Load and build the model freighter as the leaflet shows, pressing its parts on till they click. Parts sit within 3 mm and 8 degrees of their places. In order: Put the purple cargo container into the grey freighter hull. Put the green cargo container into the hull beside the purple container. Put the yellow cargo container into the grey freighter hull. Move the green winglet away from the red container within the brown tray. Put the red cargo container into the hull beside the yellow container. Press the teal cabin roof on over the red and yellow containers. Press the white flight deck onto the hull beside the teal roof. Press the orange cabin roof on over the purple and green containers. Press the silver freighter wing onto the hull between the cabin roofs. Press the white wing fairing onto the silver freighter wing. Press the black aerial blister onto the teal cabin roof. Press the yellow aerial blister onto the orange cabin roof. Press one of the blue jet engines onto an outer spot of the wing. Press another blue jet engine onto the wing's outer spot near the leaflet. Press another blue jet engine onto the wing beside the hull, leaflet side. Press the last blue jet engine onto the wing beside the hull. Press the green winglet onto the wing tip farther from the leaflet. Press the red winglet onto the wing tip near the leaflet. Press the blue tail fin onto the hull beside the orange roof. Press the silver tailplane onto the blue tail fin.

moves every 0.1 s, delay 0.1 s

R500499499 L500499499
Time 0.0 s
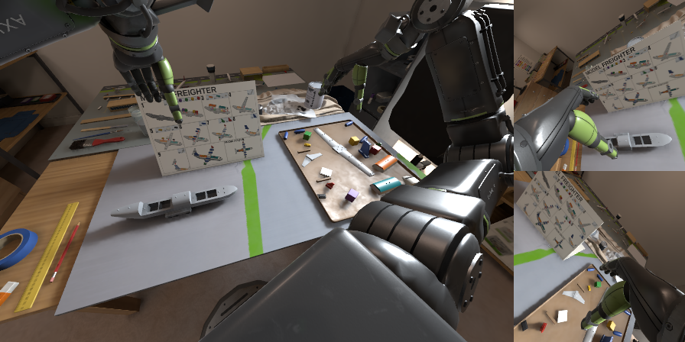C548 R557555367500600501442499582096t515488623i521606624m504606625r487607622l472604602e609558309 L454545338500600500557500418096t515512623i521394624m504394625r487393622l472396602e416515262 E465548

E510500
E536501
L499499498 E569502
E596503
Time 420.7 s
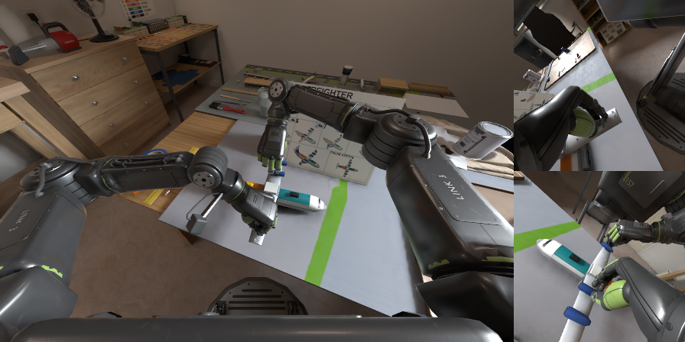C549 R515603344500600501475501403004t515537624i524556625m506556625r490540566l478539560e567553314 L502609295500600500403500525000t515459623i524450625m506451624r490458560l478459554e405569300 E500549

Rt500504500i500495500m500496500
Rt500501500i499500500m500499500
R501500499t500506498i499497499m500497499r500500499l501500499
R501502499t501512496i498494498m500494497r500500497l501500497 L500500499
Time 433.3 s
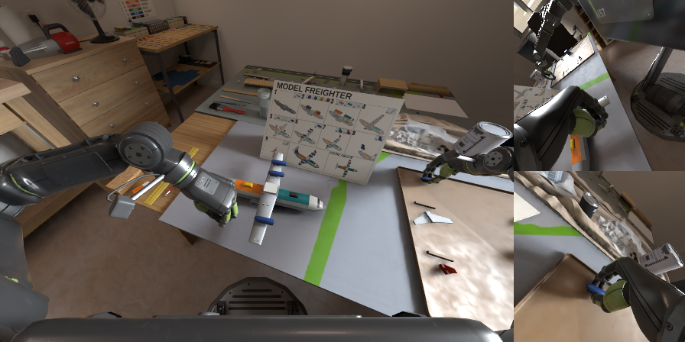C549 R660623350500600500531500595011t515534624i524559626m506561625r490540563l479539556e632555258 L479595295500600500403500525000t515458623i524449625m506450625r490458560l479459554e385560285 E500549

R499487500i498492497m500493497r500500497l500500498
R499483499
R499477499m500494497r500501497l500501498
R499472500
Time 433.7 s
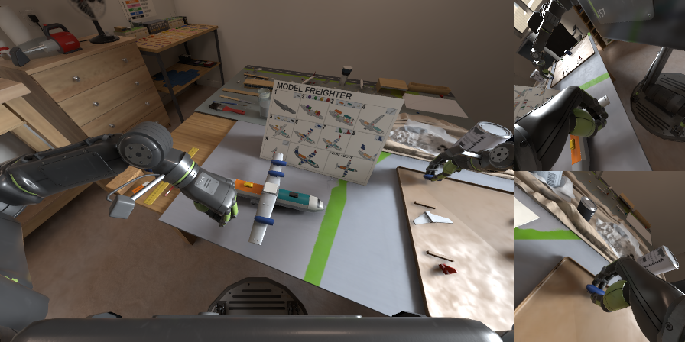C549 R660619350500600500531500595011t515534624i524559626m506560625r490540559l479540554e632554257 L479595295500600500403500525000t515458623i524449625m506450625r490458560l479459554e385560285 E500549

R499475500
R499481499r500501499l500501499
R499490499
hold
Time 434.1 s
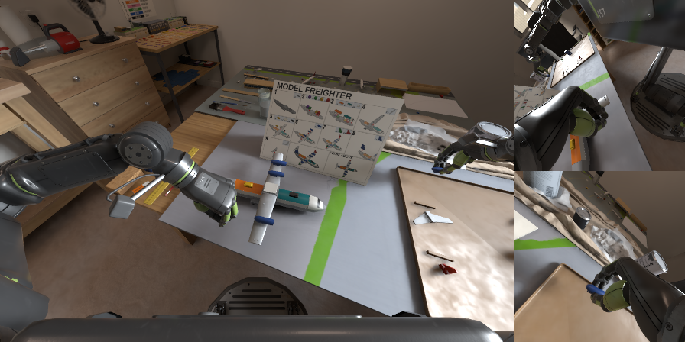C549 R660609350500600500531500595011t515534624i524559626m506560625r490541557l478541552e632552255 L479595295500600500403500525000t515458623i524449625m506450625r490458560l479459554e385560285 E500549

Rr500501499
hold
hold
R499488500 L504499508
R497476499 L511499519
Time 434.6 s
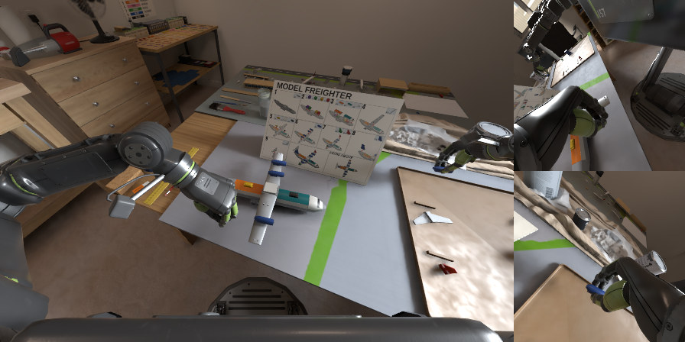C549 R660609350500600500531500595011t515534624i524559626m506560625r490542556l478541551e632552255 L479595295500600500403500525000t515458623i524449625m506450625r490458560l479459554e385560285 E500549

R487469497 L518499531
R472469494 L524499541
R455478490 L528499549
R443491487 L530499553
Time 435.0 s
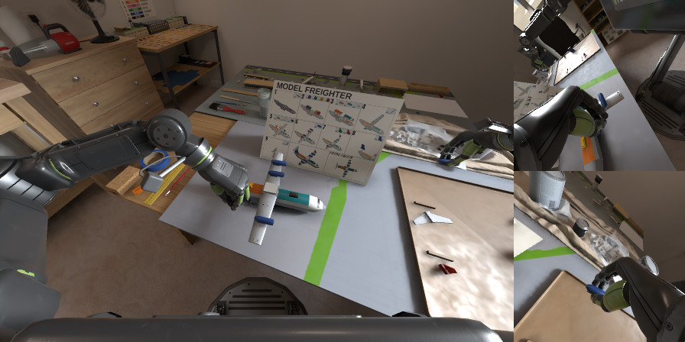C549 R654597349500600500531500595011t515534624i524559626m506560625r490542556l478541551e633551251 L487595308500600499403500525000t515458623i524449625m506450625r490458560l479459554e394562295 E500549

R437498485499500501500 L531499555
R435500485 L532499555e546495525
R435500485 L532499555502499500500
R436499485 L531498554
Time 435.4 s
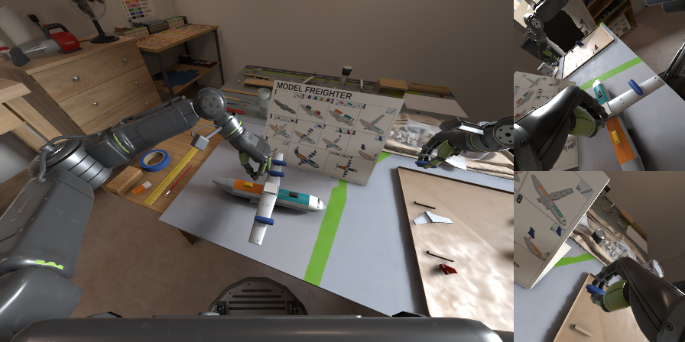C549 R628595343500600500531500595011t515534624i524559626m506560625r490542556l478541551e634551245 L501595332500600499403500526000t515458623i524449625m506450625r490458560l479459554e413561307 E500549

R441498487499499501500 L528498550
R446499488 L526498546
R445500487 L523503540
R440499486e495491526 L518512532e550494503
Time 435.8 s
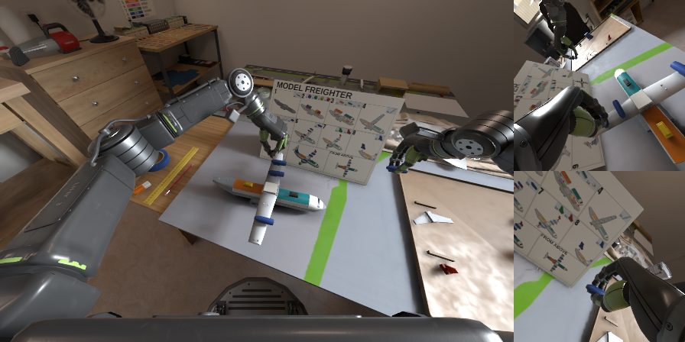C549 R603595337500600499531501595011t515534624i524559626m506560625r490542556l478541551e634551247 L514595354500600499403500525000t515458623i524449625m506450625r490458560l479459554e437558314 E500549

R436498486e492488534 L511518521e536495500
R436497486499500500500e488489542 L504519509e515498499
R436500485e481491549 L499514503
R436499486e477489552 L498506500
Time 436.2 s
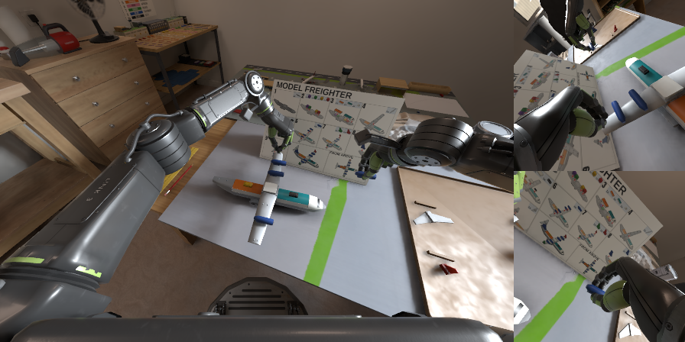C549 R576595331500600499530501595011t515534624i524559626m506560625r490542556l478541551e630547262 L519602364500600499403500525000t515458623i524449625m506450625r490458560l479459554e452556314 E500549

R436499485
R436499485
R436499486
R436499486499499501500e444490551
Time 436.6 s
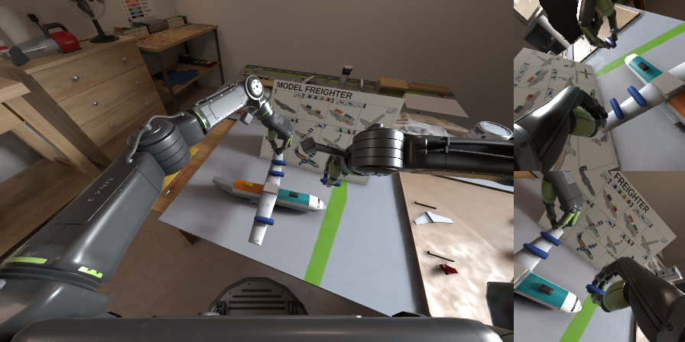C549 R548595325500600498530502595011t515534624i524559626m506560625r490542556l478541551e616543286 L520604364500600500403500525000t515458623i524449625m506450625r490458560l479459554e452557314 E500549

R437499485e438486544
R437498485e433481537
R444503487e437478526
R457513490e449488516
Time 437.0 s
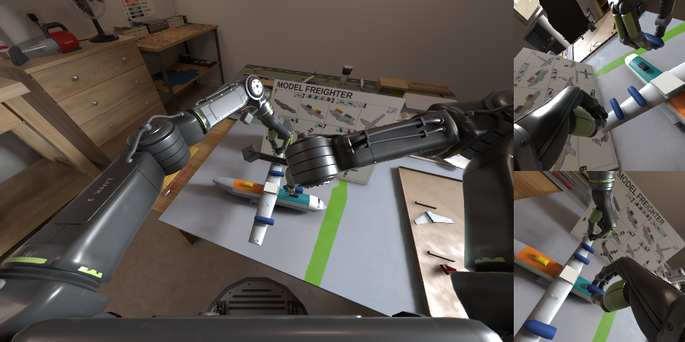C549 R521595318499600498530503595011t515534624i524559626m506560625r490542556l478541551e588536306 L520604364500600500403500525000t515458623i524449625m506450625r490458560l479459554e452557314 E500549

R474519493e467502510
R490520497e486511506
R499515499
hold
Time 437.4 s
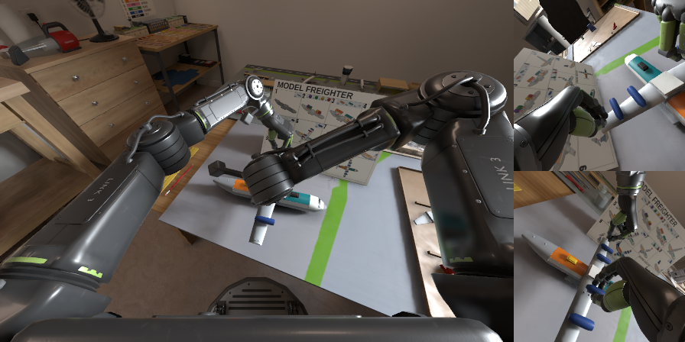C549 R509602316499600497530503595011t515534624i524559626m506560625r490542556l478541551e573535312 L520604364500600500403500525000t515458623i524449625m506450625r490458560l479459554e453557314 E500549

hold
hold
R499499499
hold
hold
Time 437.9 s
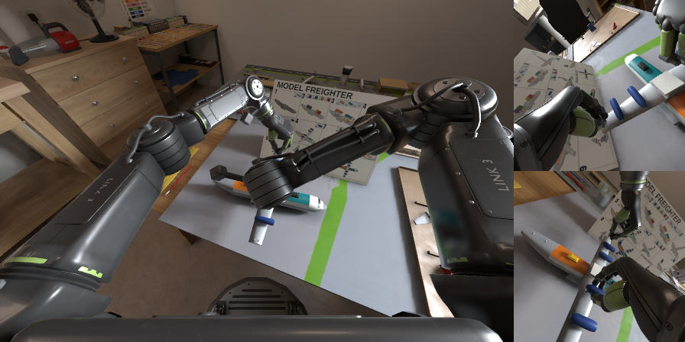C549 R508604315499600497530503595011t515534624i524559626m506560625r490542556l478541551e573537312 L520604364500600500403500525000t515458623i524449625m506450625r490458560l479459554e453557314 E500549

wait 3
R500499499 L500499498
hold
R500500499
hold
R500499499
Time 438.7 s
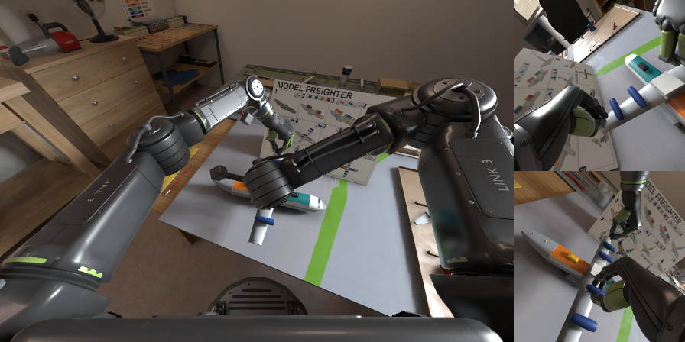C549 R509604315499600497530503595011t515534624i524559626m506560625r490542556l478541551e573537312 L520604364500600500403500525000t515458623i524449625m506450625r490458560l479459554e452557314 E500549

L500498499
R497500497501500499500
R494502495502500499500
R495501496502501500500
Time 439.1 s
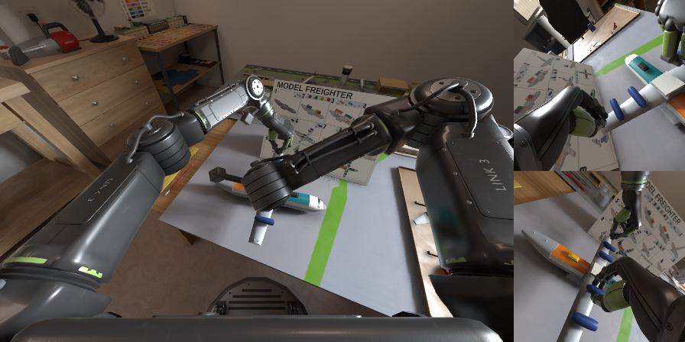C549 R508605315499600498530502596011t515534624i524559626m506560625r490542556l478541551e571537312 L520604364500600500403500525000t515458623i524449625m506450625r490458560l479459554e452557314 E500549

hold
R500499498500500500500
hold
hold
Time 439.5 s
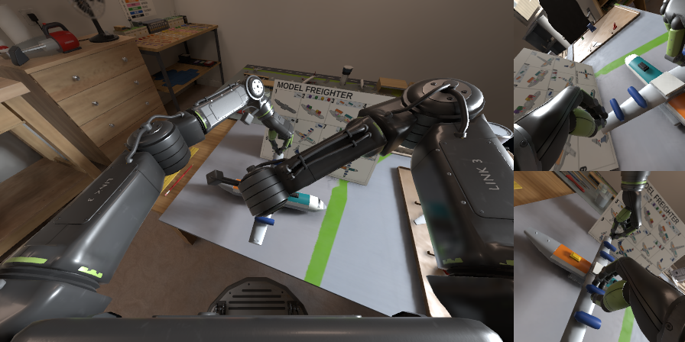C549 R507605314499600499530501595011t515534624i524559626m506560625r490542556l478541551e569537313 L520604364500600500403500525000t515458623i524449625m506450625r490458560l479459554e453557314 E500549

hold
R500500499 L500502496
R501501499501500499500 L501505494
R501502500 L500508496
R501502500 L500508498
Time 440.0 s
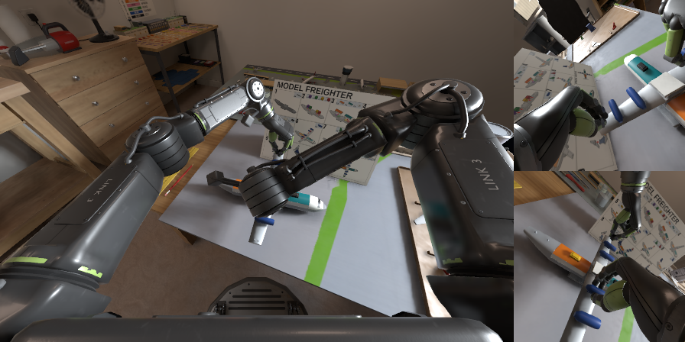C549 R507606314500600500530500595011t515534624i524559626m506560625r490542556l478541551e569537313 L520605363500600500403500525000t515458623i524449625m506450625r490458560l479459554e451558314 E500549

R501502500 L500508499
R501502500 L500507499
R501501500 L499504499
R501501499
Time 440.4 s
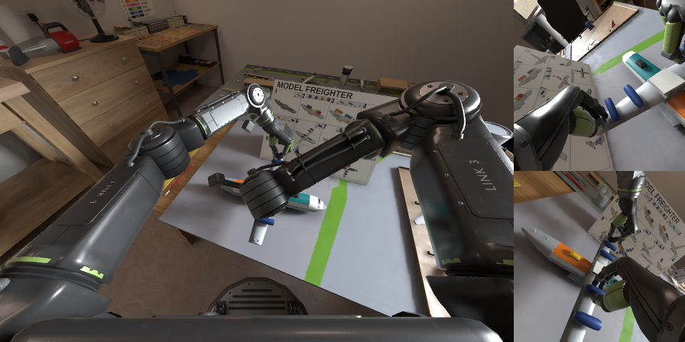C549 R508607315500600500530500595011t515534624i524559626m506560625r490542556l478541551e570538313 L521609363500600500403500525000t515458623i524449625m506450625r490458560l479459554e452560313 E500549

R501501499
R501501499
R500501499
hold
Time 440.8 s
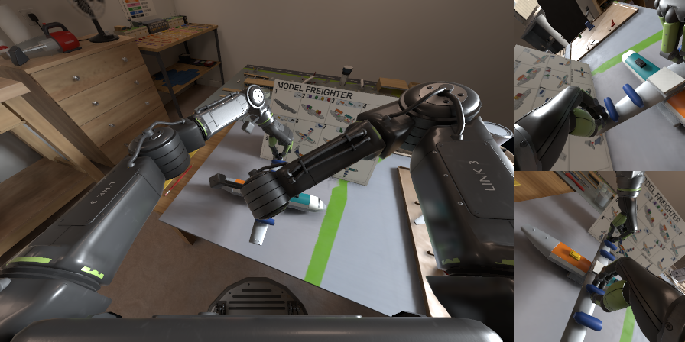C549 R508607315500600500530500595011t515533625i524559626m506560625r490542556l478541551e570539313 L521609363500600500403500525000t515458623i524450625m506450625r490458560l479459554e452560314 E500549

R500501499
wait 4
Rt501507498i499496499m500497499
Rt500501500i500499500m500499500
Rt500498500i500502500m500502500
Rt500496500i500504500m500504500
Rt500494500i500508500m500508500r500499502l500499501
R499500499t500494499i500507499m500506500r500497503l500499504
Rt500497500i500504500m500502500r500499506l500499503
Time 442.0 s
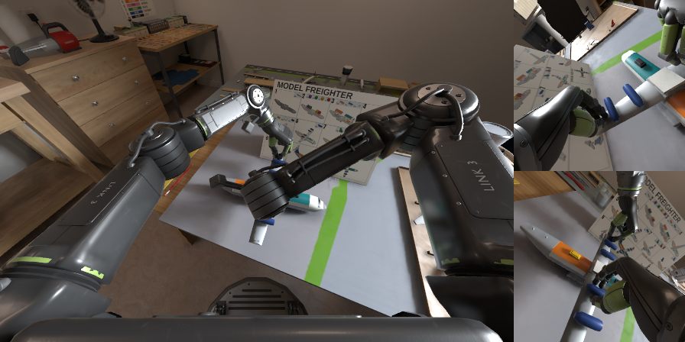C549 R508608315500600500530500595020t515529625i524564626m506565625r490542557l478541552e570539313 L520609363500600500403500525000t515458623i524450625m506450625r490458560l479459554e452560313 E500549

Rt501500500i500501500r500499504l501498503
R499496499500499500500t500501500i500499500r500500503l501498503
R499491499500498500500r500500502l501499503
R498488499500497500500r500500502
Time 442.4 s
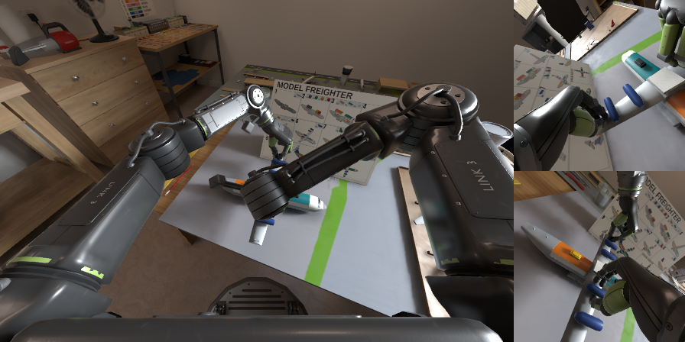C549 R508608315500600500530500596026t515526624i524567626m506567625r490540562l479539556e570539313 L520609363500600500403500525000t515458623i524450625m506450625r490458560l479459554e452560313 E500549

R497489499500496500500r500500502l500500502
R497492500500496501500r500500502
hold
Rl500501501
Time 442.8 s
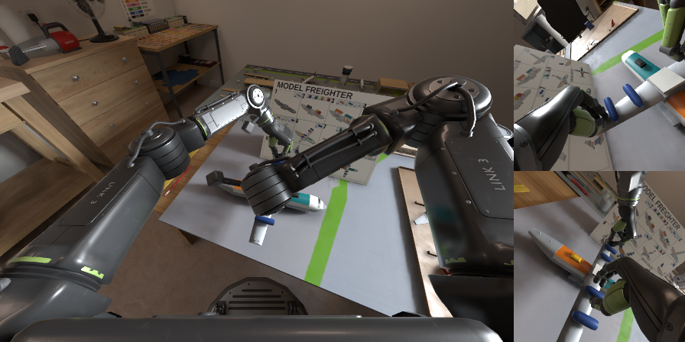C549 R507603315500600500524500597025t515527624i524567625m506567625r490540565l479538559e571536312 L520609363500600500403500525000t515458623i524450625m506450625r490458560l479459554e452560313 E500549

R500499499
Rt500505500i500495500m500495500
hold
Ri500495500m500495500
Rt500504500i500495500m500495500
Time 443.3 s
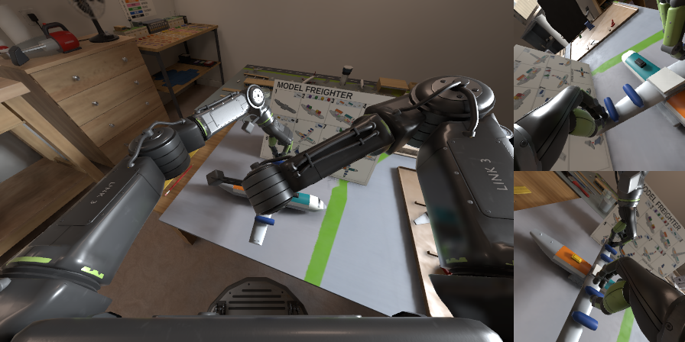C549 R507603315499600500524500597018t515530624i524563625m506563625r490540566l478539560e571536312 L520609363500600500403500525000t515458623i524450625m506450625r490458560l479459554e452560313 E500549

Rt500504500i500495500m500495500
Rt500504500i500494500m500495500
Rt500504500i500494500m500495500
Rt500504500i500494500m500495500
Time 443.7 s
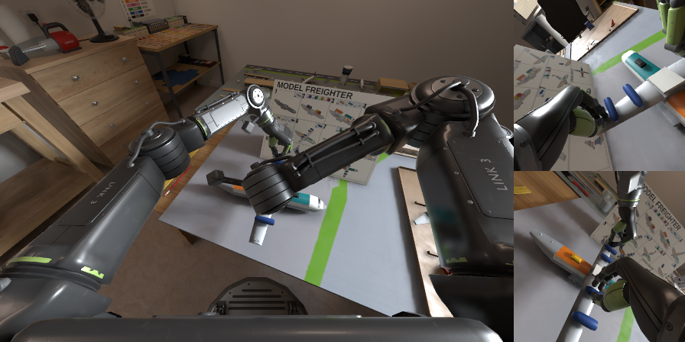C549 R507603315499600500524500597007t515535624i524557626m506557625r490540566l478539560e571536312 L520609363500600500403500525000t515458623i524450625m506450625r490458560l479459554e452560313 E500549

Rt500504500i500495500m500495500
Rt500504500
R500500499t500504500
R500503499t500503499i499498499m500498499 L499501499
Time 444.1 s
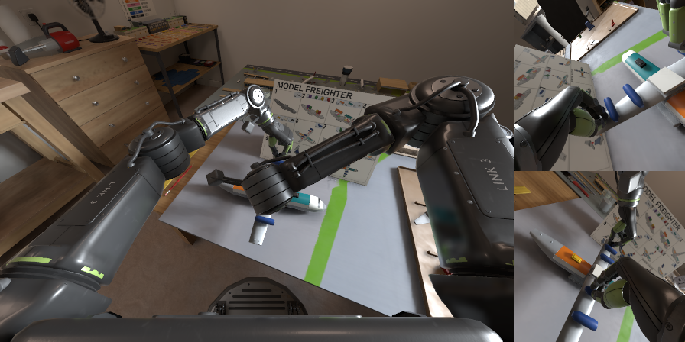C549 R507603315499600500524500597000t515539624i524551626m506551625r490540566l478539560e571536312 L520609363500600500403500525000t515458623i524450625m506450625r490458560l479459554e452560313 E500549

R499504499t500508497i499496498m499496498r500500499l500500498
R499503499r500500497l501500497 L499502499
R500504499t500504499i499498499m500498499 Lt501492498i498505499m500504498
R500507499r500500497l501500498 L499503499t502485494i498507497m500507496r500500499l500500499
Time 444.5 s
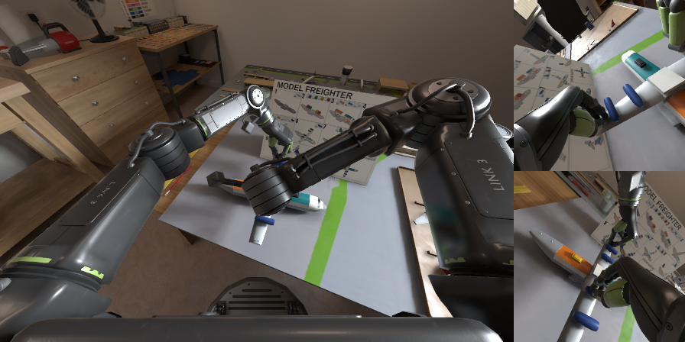C549 R507604315499600500524500597000t515542624i524550625m506550625r490540564l479539558e571537312 L520610363500600500403500525000t515458624i524450625m506450625r490458560l479459554e451560314 E500549

R500509498m500499500r500501498l500500498 L499505499t502484494i498508497r500499497l500500498
R499511497t501506498i499497499m500499501l500501498 L499506499
R499514497t501507498i499494499m500498501 L498507499r500499497l500499498
R499516497 L498508499
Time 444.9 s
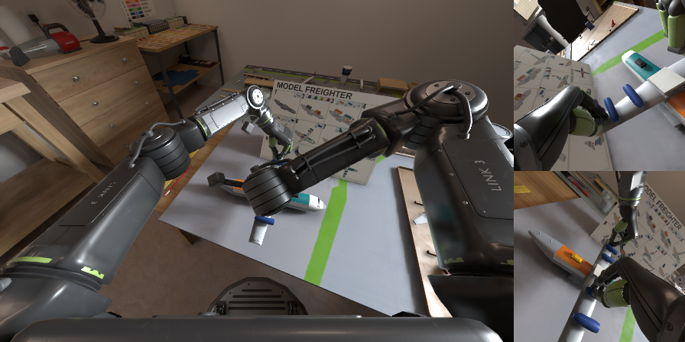C549 R507605316499600501524499597000t515541624i523550625m506548623r491541561l479540555e571538313 L521610363500600501403500525000t515457623i524452625m507451624r490457558l478459553e452561314 E500549

R500518497 L498509499
hold
R499515496 L498508500
R499509496e495501500 L498506500
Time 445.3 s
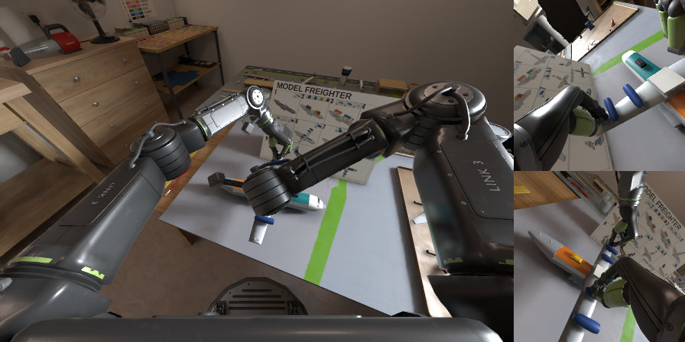C549 R507606317499600502524499597000t515540625i523547625m506548622r491541561l479540555e571538314 L521610364501600501403500524000t515457623i524452625m507451624r490457556l478458551e452561315 E500549

R499502496t501507498i499498500m500500502l500500501 L498502499
R499495496499500500500t501501499i501505501m500505502r499500502l500500502 L498496499
R499488497t500494500i500509501m500511502l500499504 L499494499
R499482498t500492500i501511501m500511501r500500502l500498503 Ll500500499
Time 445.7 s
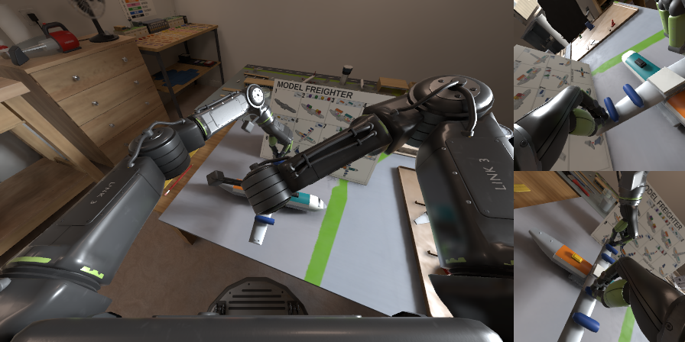C549 R507604315500600500524500597000t515541624i524549625m506550625r490541562l479540556e571536312 L520609363500600500403500525000t516456623i524451625m507451624r490457556l478458551e452560313 E500549

R500483498i500509500r500500502l500499503
R500487499r500500502
R500493499r500500502 L499499499
R500497499
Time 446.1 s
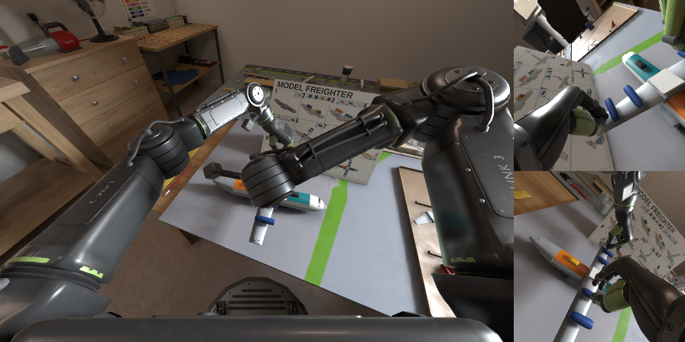C549 R507598315500600500524500597012t515533624i524560626m506560626r490541565l478539560e572532311 L520608363500600500403500525000t516456623i524451625m507451624r490457556l478458551e451560314 E500549

Lt501490496i498505498m499505498r500499499l500499500
Lt500499499i499501499m499500500r499499498l500499499
R499499499 Lt500500499i499500499r500500501l501500501
Lm499500500r500502503l501501503
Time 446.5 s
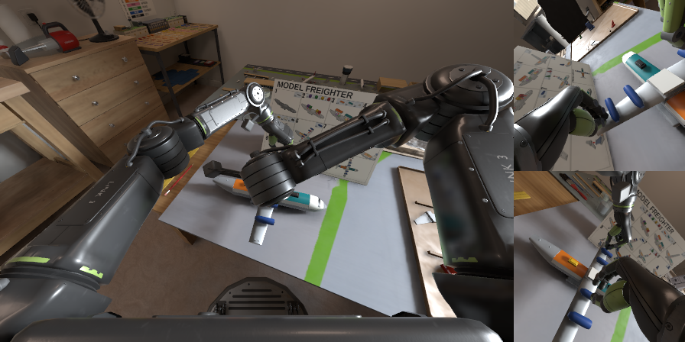C549 R507597315500600500524500597013t515533624i524561626m506561626r490541566l478539560e572532311 L520608363500600500403500525000t515458623i524450625m506451625r490456555l477458550e451560314 E500549

Li500501500r500502504l501502503
Ll501501503
Lr500500502
Rt500498501i500502501m500500499 Lm501500500r500500501
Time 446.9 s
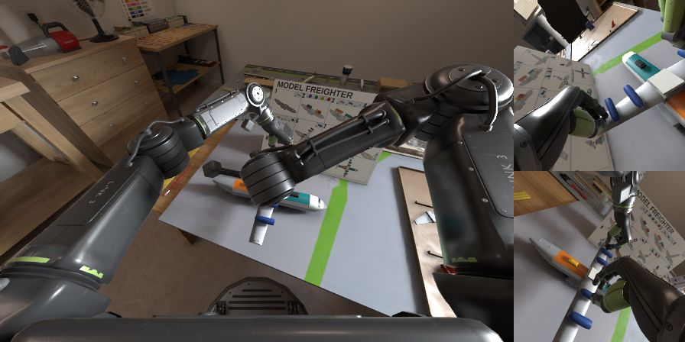C549 R507597315500600500524500597013t515533624i524561626m506561626r490541566l478539560e572532311 L520608363500600500403500525000t515458623i524450626m505451625r490458560l479459554e451560314 E500549

Rt500489502i499513502m499492493
Rt500474502i497528502m499482476
Rt500463499i494536498m500485462 Li499502499m500501499
Rt500467497i495530496m501494462 Lt500497500
Ri494517496m501500478
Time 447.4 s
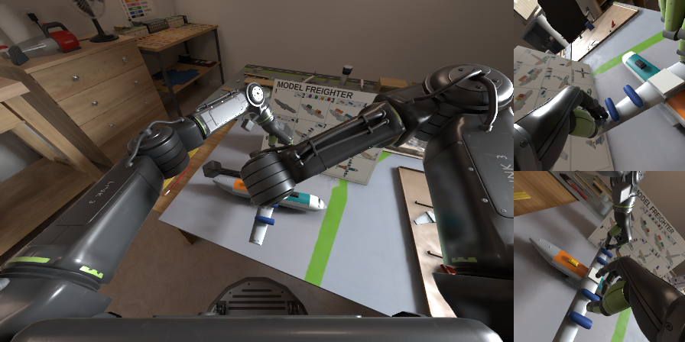C549 R507597315500600500524500597043t515508627i521589628m505543599r490541566l478539560e572532311 L520608363500600500403500525000t515458623i524450625m506450625r490458560l479459554e451560314 E500549

Rm501499491
Rm500500496
hold
R503497500500501500500t500516501i500488502m500501498 L500493499
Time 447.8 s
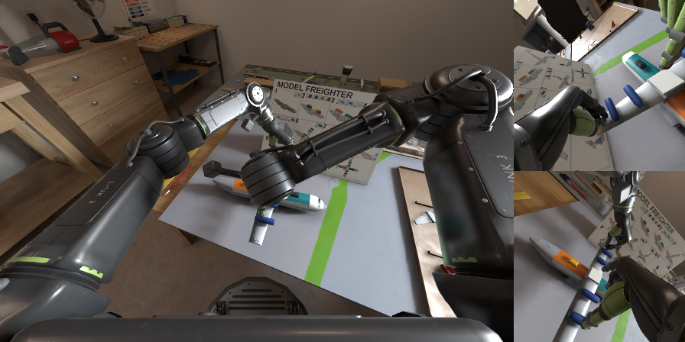C549 R507597315500600500524500597071t515488623i515606624m506543576r490541566l478539560e572532311 L520608363500600500403500525000t515458624i524449625m506450625r490458560l479459554e451560314 E500549

R509492501500502500500 L500483499
R522491503500504500500t500514501i500487501 L493473498e492484502
R538495507500508500500t500512500i500489500 L481467498
R550498509500510500500t500513500i500489500 L468472499
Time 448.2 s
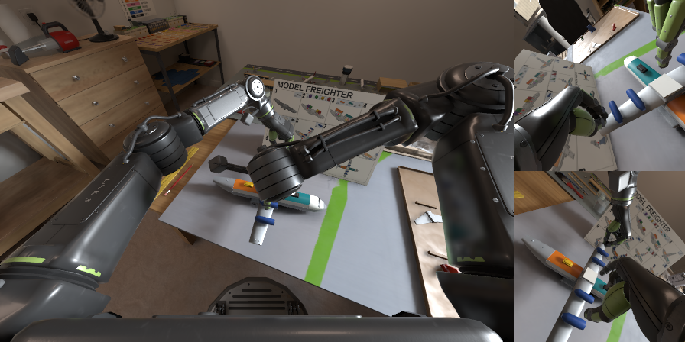C549 R512595316500600500528500596049t515504624i515593626m506544574r490541566l478539560e577531309 L519602362500600500403500525000t515457624i524449625m506450625r490458560l479459554e450556314 E500549

R556499510500511500500t500512500i500490500e553501474 L457485499
R559499511500512499500t500510500i500489500 L456496499
R560499511500513499500t500509500i500489500 L467499499
R561499511500513499500t500508500i500487500 L481499499
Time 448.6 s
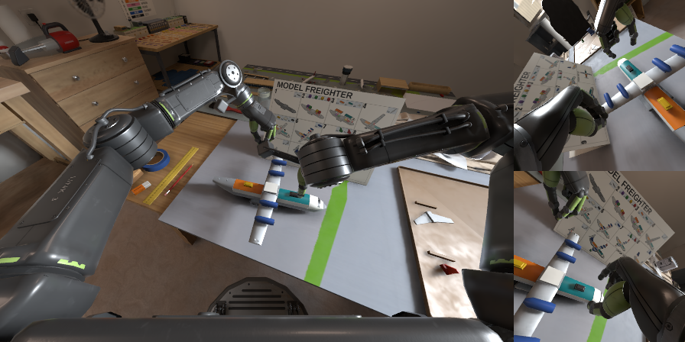C549 R536595321499600500543501590028t515518625i515579626m506544574r490541566l478539560e600532299 L503594363500600501403500525000t515457624i524449625m506450625r490458560l479459554e434554313 E500549

R561499511500513499500t500509500i500489500e541509460 L493499498
R560499511501513499500t500504499i500494499l501500499e536509459
R560499511501512500500t500503500i500496500e530510458
R560499511500512500500t500504499i500494499
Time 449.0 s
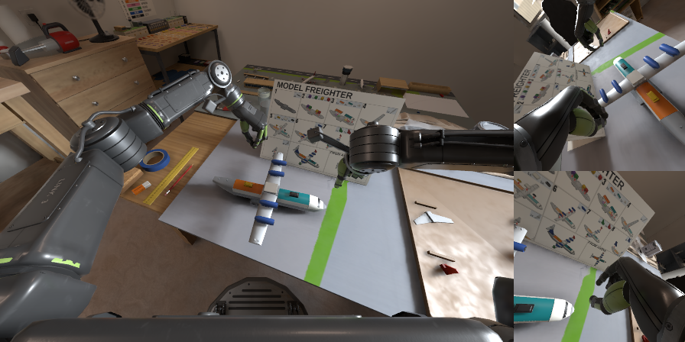C549 R563595326500600500560500580011t515528624i515565626m506544574r490541566l479539560e619537281 L498594362500600501403500525000t515457624i524449625m506450625r490458560l479459554e430554313 E500549

R560499510500513499500t501510498i502488497m500500497r500500498l500500498
R559499508500513499500t500501500i500501500m500500501r500499500l500500501
R560498507500513499500i499505501m500500501l500500501
R561498505501514499500
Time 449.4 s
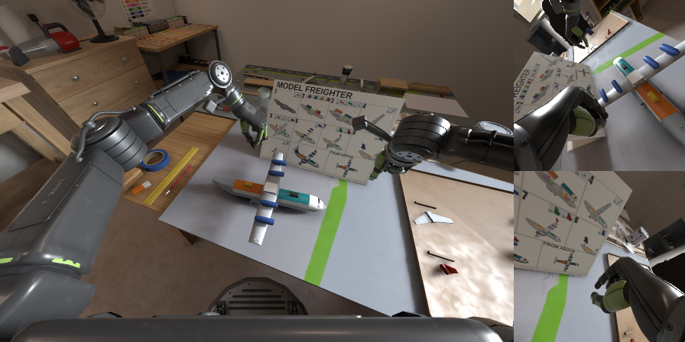C549 R590595331499600499574501567001t516534623i517557624m506544573r490540565l479539559e629543264 L498595362500600500403500525000t515457624i524449625m506450625r490458560l479459554e430554313 E500549

R560499502501515499500r500500501 Lt500498499m500501500
R560499499500515499500
R560498497500515499500
R561498495501515499500 Lm500502499
